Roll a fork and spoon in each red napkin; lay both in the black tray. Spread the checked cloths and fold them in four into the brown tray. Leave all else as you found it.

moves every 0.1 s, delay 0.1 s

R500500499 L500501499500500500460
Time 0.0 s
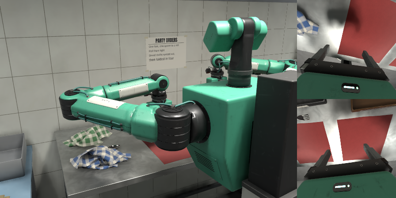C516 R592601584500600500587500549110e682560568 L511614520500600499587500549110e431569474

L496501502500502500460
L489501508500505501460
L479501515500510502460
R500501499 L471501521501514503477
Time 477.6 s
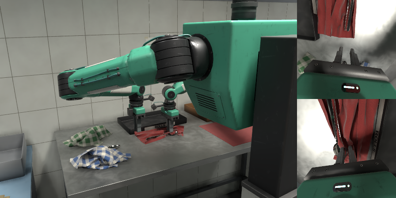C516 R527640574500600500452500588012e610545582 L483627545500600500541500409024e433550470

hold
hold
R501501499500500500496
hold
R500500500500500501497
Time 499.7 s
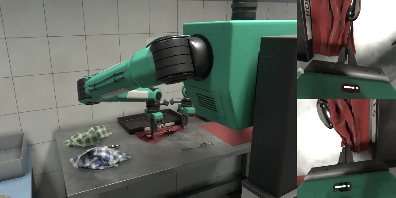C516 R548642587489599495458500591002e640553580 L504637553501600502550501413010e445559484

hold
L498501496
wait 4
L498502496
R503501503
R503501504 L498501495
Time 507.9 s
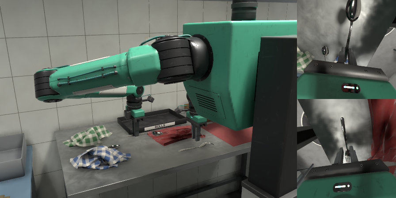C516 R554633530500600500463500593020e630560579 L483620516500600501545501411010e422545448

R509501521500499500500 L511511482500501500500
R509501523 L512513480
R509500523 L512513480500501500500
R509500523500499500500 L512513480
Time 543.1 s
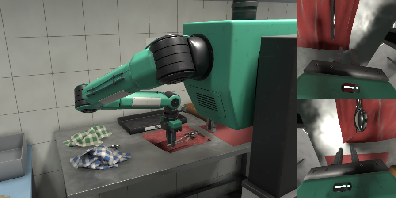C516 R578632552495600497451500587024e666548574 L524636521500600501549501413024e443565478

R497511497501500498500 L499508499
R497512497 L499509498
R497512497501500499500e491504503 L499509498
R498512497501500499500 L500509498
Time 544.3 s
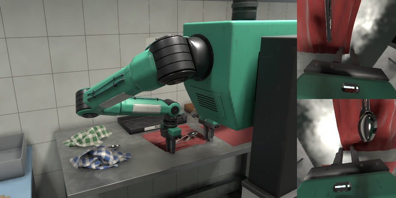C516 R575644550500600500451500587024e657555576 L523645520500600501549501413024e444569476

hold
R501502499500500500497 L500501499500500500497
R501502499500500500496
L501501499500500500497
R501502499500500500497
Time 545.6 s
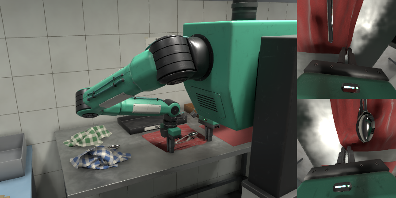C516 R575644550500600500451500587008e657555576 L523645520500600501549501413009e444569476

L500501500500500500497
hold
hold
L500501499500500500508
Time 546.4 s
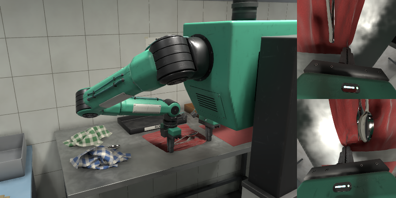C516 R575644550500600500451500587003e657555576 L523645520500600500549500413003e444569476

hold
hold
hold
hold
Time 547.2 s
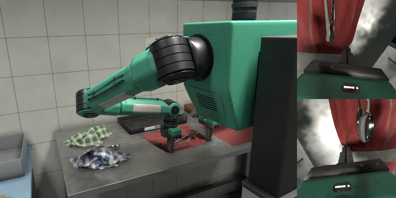C516 R575644550500600500451500587002e656555576 L523645520500600500549500413002e444569476

hold
hold
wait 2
R500499500499500500500 L499498500499500499500
R500496502498500499500 L498495501498500498500
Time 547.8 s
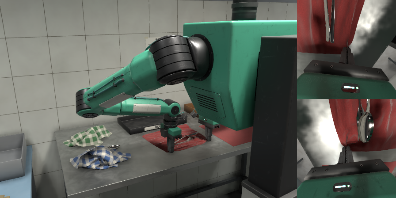C516 R575644550500600500451500587002e657555576 L524645520500600500549500413002e444569476

R500492504496500498500 L497491503496500498500
R500489504494500497500 L496489503494500497500
R499490506493500495500 L495490504492500496500
R497492507491499494500 L494492506491500495500e498491504
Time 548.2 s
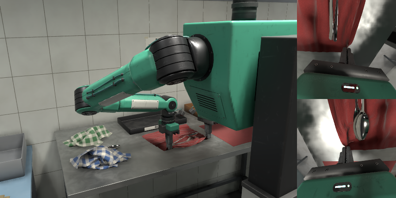C516 R575641552503600494451507587002e657553577 L522641522503600494549493413002e443566477

R496493508490499494500 L494493508490500494500e500492505
R496494508489500494500 L493494508489500493500e501495505
R496494508489500493500 L494495508488500493500
R496495509489500493500 L494496508488500493500
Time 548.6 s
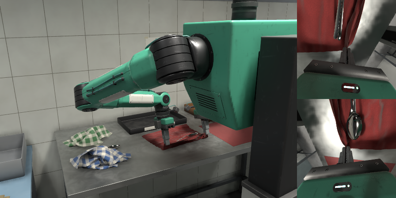C516 R573637556513597477452526584002e652551578 L519637525513596477548474416002e443564478

R496498509489500493500 L494499508489500493500
R496501508488500493500 L494502508489500493500
R495502508488500493500e478503503 L494504509488500494500
R495502509488500493500 L494504509488500494500
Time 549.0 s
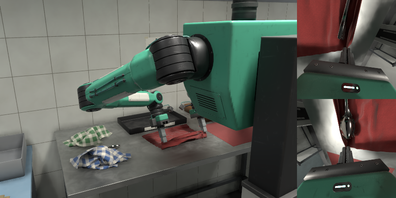C516 R571636560522589460456545577002e646552580 L517637529523589461544454423002e446565481

R494503509488500493500 L494505509488500493500
R495505507488500493500 L494506508489500493500
R495506507488500493500 L495507507489500494500
R496506507489500493500 L496508507489501494500
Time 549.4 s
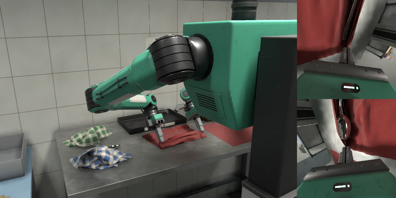C516 R569637563530579446461561569002e636555580 L514638533531579447539439431002e452568486

R497506505491500494500 L497507506491501495500
R498504503494500496500 L497505504493500497500
R499502501497500498500
L500501499
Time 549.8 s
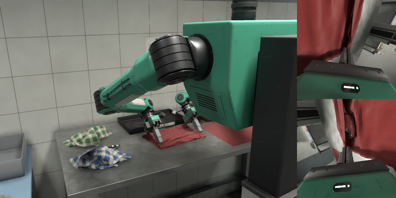C516 R568639566536567436467574559002e627559579 L513641536536568436533426441002e459571490

L500501499500500500500
hold
hold
R501499499501500501500 L501498498502500501500
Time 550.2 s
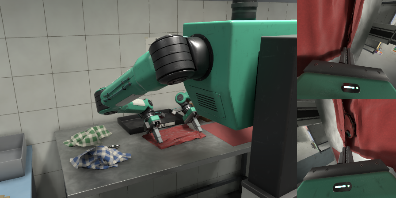C516 R568640566536567435467574558002e627560579 L512641536536567436533426441002e459571491

R501497498503500502500 L501496498503500502500
R501495498506500503500 L501494498505500502500
R501493499507500504500 L501493498506500503500
R499493502505500503500 L500492500505500503500
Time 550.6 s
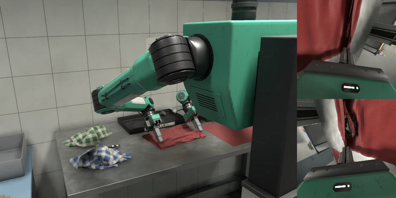C516 R568638566534572440464569563002e629558580 L513639536534572440535430437002e457570489

R497494504 L498493503503500502500
R496495506501500501500 L496494505502500501500e498492503
R495495508502500501500 L496494506e499492504
R495495508 L496494507501500501500
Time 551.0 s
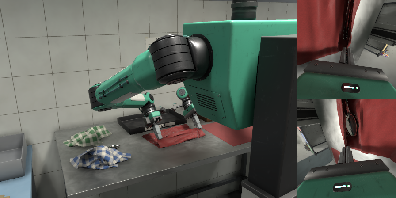C516 R567635568532575442463566565002e631556580 L512636538532576443537435434002e454567489

R495495507 L496495507501500501500
R496496506501500501500 L496496506
R498498504e497495502 L498497503501500500500
L499498501
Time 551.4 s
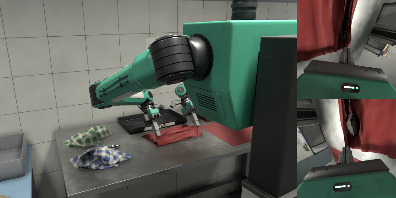C516 R565633571532576443462565566002e630554581 L510634540532576444538435434002e455565491

hold
R500500499 L500501499
hold
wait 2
R502501496503500501500 L502500496503500502500
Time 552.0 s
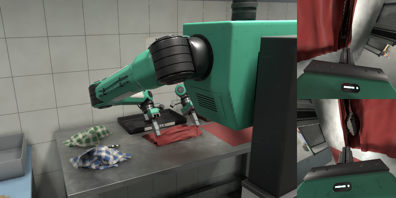C516 R565633572531576444462564566002e629553581 L510634541532577444538436433002e454565491

R504501492507500503500 L504500492507500504500
R507501488510500506500 L506500488510500506500
R509501486512500508500 L508501485512500507500
R509502485513500508500 L509502485513500507500
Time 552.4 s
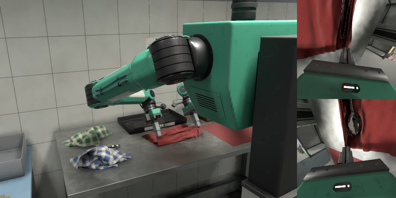C516 R566633569528583451459556572002e635551581 L511634538527583452541444428002e451564487

R509503485513500508500 L509503485514500507500e486492488
R509506485513500508500 L508505485514500507500
R509508485513500508500 L508507485513500507500
R509509485514500508500 L508509485513500508500
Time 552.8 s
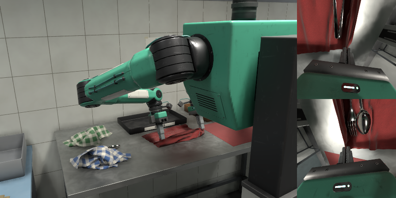C516 R570634563518593469454536581002e646549580 L515635532517594470546465418002e444561482

R508509486514500508500 L508509485513500508500
R507509487513500507500e514501496 L508510486513500507500
R507511487512500507500e512502496 L508511487512500507500
R507512487511500507500e511505495 L507512487512500507500
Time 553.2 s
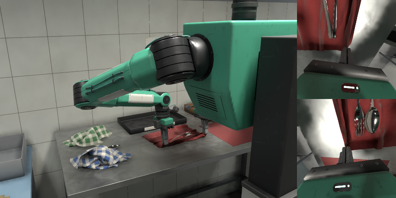C516 R573638557507599489451513586002e654549578 L518638526507599489549487414002e442562478

R508512487511500507500 L507512488511500506500
R506510490509500506500 L506510490509500505500
R504508493506500504500 L505507492506500504500
R502504496504500502500 L502504495504500502500
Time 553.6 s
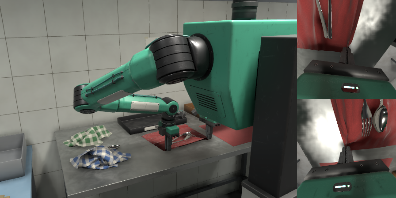C516 R576642552497600504450495587002e659552576 L521643521497600505549505413002e443565476

hold
hold
R500501500
hold
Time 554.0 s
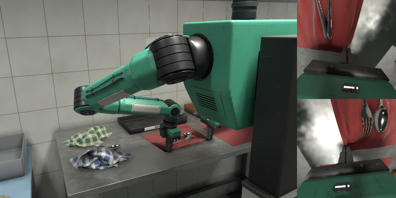C516 R576643551495600508451491587002e659553575 L521644520496600508549509413002e443566476

hold
hold
R500500499500500500516 L501500499500500500515
hold
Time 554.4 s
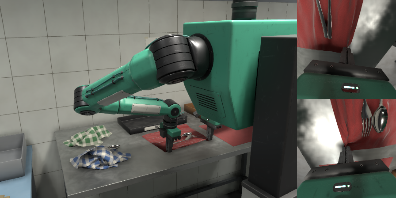C516 R576643552495600508451491587002e659553575 L521644520496600508549509413003e443566476

L500501500
hold
R500501499 L500501499
hold
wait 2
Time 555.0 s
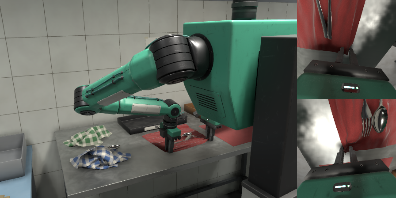C516 R576643551495600507451491587018e659553575 L521644520496600508549509413017e443566476

R501495499 L500494499
R502488500 L499487499
R503481501 L498481499
R504478501 L496478501
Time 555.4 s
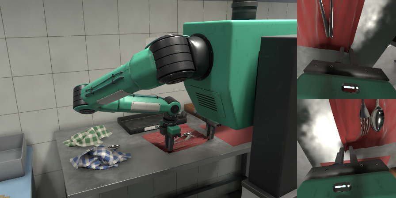C516 R577640552495600508451491587018e660552575 L521640520496600508549509413017e442565476

R507479504497500500500 L494480507497500499500
R512482506493500500500 L491485513495500497500
R512487508493500500500 L491491514495500497500
R510492506494500500500 L493495511496500498500e498491504
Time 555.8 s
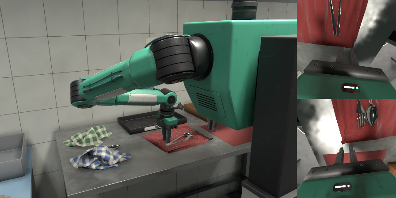C516 R580632554495600503451495587018e666546575 L519633524498600504549505413017e440560477

R506497503e506492499 L496498506
hold
hold
hold
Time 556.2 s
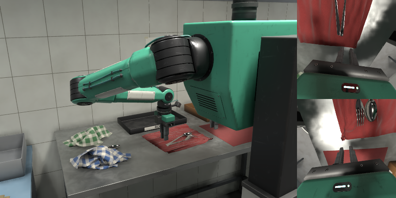C516 R583629556495600497451500587018e670542574 L517631527500600501549501413017e440557478

R501500500 L504502504500499500496
R503500501 L509504510500498500500
R506501503 L513505517500497500500
R508501503 L516506521500496500500
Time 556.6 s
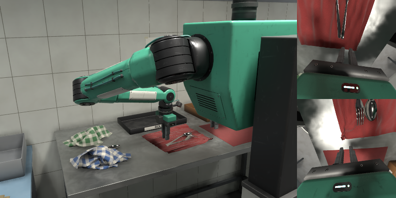C516 R583629556495600498451500587018e671542573 L519632530500600500551501414013e442558480

R508501503 L518506523500495500500
R508500504 L518506524500495500500
R508500504 L518506524501495500500
R508501504 L517506523501495500500
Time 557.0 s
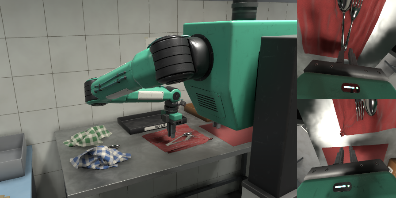C516 R587629558495600498451500587018e674541572 L527634541500600500557500418013e450561488

R508501503 L517506523500496500500e522504518
R508501503 L517506523500496500500e522502518
R506500503 L514505519501496500500e518502514
R504500502 L510504513501497500500
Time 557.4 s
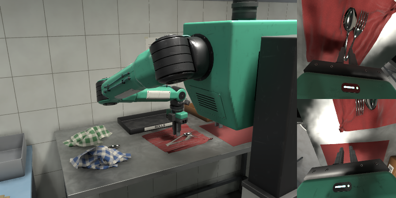C516 R590629560495600498451500587018e678540570 L534637551500600500562500422013e460563496

R502500500 L505502506
hold
hold
L500503499
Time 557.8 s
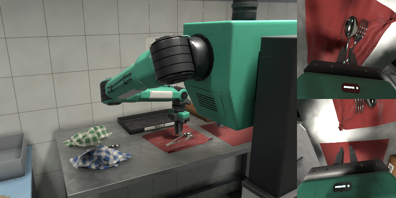C516 R591629561495600498451500587018e679540569 L536637553500600500563501423013e463564498

L500506499
L500509498500499500500
L500510498
L500511499
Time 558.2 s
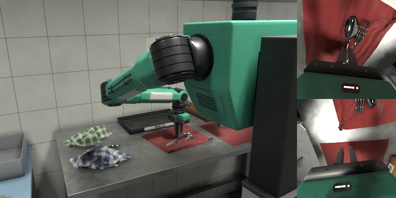C516 R591629561495600498451500587018e679540569 L536639553500600500564501423013e464565498

L500510499
L500509498500499500500
L500506499
L500503499
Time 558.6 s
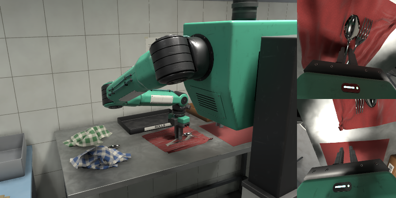C516 R591629561495600498451500587018e679540569 L536644553500600500565500424013e465567497

hold
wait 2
L500501499500500500497
L500501499500500500497
L500500499500500500497
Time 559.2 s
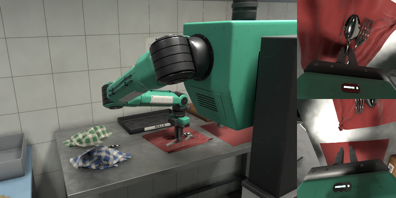C516 R591629561495600498451500587018e679540569 L536644553499600500565501424012e465568497

L500500499501500500497
hold
L500501499500500500497
hold
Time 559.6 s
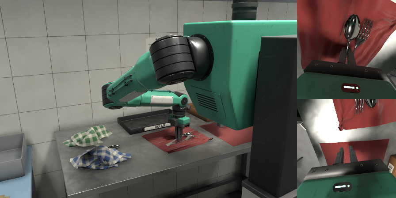C516 R591629561495600498451500587018e679540569 L536644553499600501565501424007e465568497

hold
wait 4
L500497498
L501493498
L502488498
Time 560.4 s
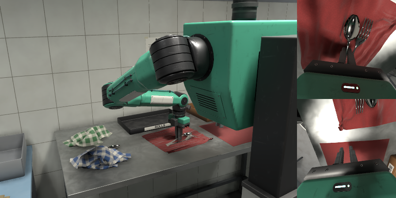C516 R591629561495600498451500587018e679540569 L537644553500600500565501424006e465568497

L503486496500499500500
L505488494500496500500
L508492492500493500500
L511495490500491500500
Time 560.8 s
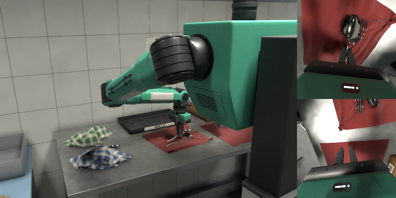C516 R591629561495600498451500587018e679540569 L538639552499600500567501426006e464566498

L512496488500490499500e502501501
L510498490500491499500
L506499493500491500500
L503500495500479500500
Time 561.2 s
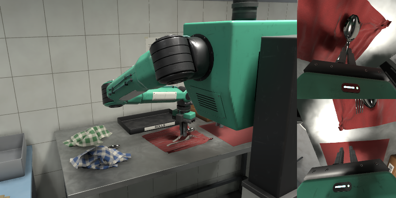C516 R591629561495600498451500587018e679540569 L542637548500600500576500435006e465567498

L501500498500464500500
L500500499500457500500
L500500499500457500500
L500501499500456500500e504514492
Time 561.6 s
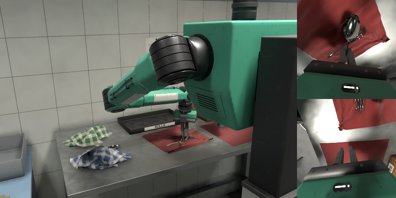C516 R591629561495600498451500587018e679540569 L543636547499600500597501476006e466572496

L500501499500456499500
L500500499501456499500
L499500499500456500500e505515492
L499500499500456500500
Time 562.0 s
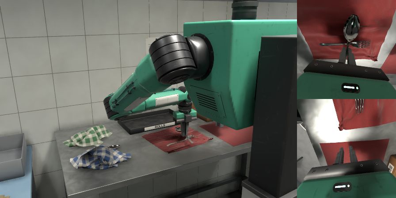C516 R591629561495600498451500587018e679540569 L543636547500600500591500540006e468579492

L500501499500457500500
L500501499500456500500
L500500500501456500500e509515492
L500500499501456500500
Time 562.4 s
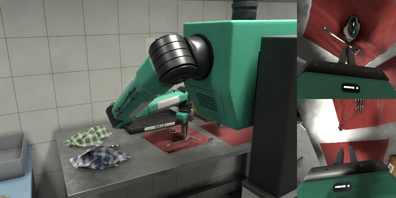C516 R591629561495600498451500587018e679540569 L543636547500600499548501588006e472586488

L500500499500457500500
L500501499500456499500e512517490
L500501499501460500500
L500500499500475500500
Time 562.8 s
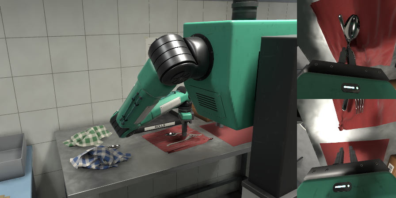C516 R591629561495600498451500587018e679540569 L543636547500600499492501600006e476593484

L500500499500491500500
hold
hold
L500502499
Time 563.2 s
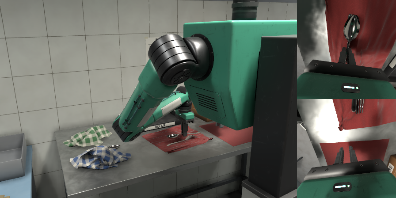C516 R591629561495600498451500587018e679540569 L543636547500600499462501592006e479596482

L500505499
L500508498
L499509498
L499510499
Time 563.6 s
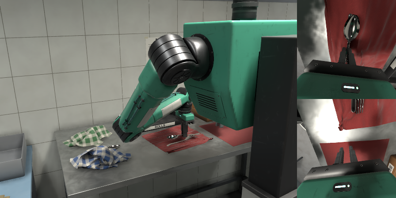C516 R591629561495600498451500587018e679540569 L543638547500600499462501593006e479597481

L499510499
L499508498
L499506498
hold
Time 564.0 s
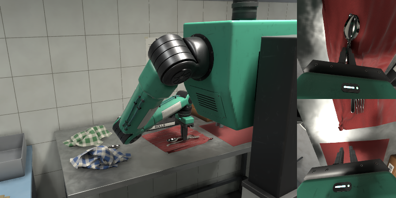C516 R591629561495600498451500587018e679540569 L543642546500600499462501593006e479598480

hold
hold
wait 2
L500501499500499500506
hold
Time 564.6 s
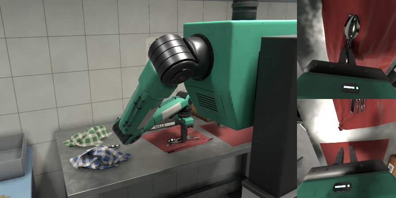C516 R591629561495600498451500587018e679540569 L543643546500600499462501593006e479598480

L500500499500500500500
hold
hold
hold
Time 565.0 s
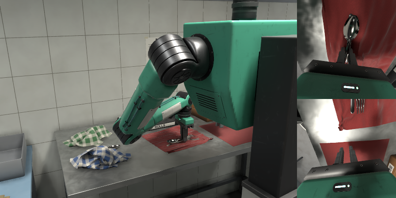C516 R591629561495600498451500587018e679540569 L543643546500600499462501592012e479598480

hold
L499494499e496496503
L498487498500501500500
L495482494500503500500
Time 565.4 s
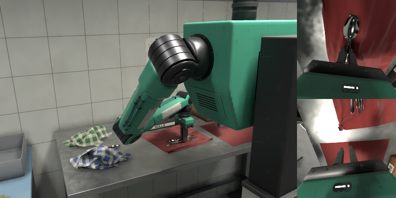C516 R591629561495600498451500587018e679540569 L543642546500600499462501592012e479597480

L491482489500505500500
L486487482500507500500
L481493477500509500500
L479496474500510500500e474495482
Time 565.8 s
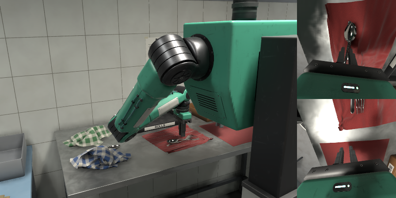C516 R591629561495600498451500587018e679540569 L539634542500600499468501595012e473596479

L480497475500509500500e474494482
L483498479500507500500
L488499485500508500500
L494499491500523501500
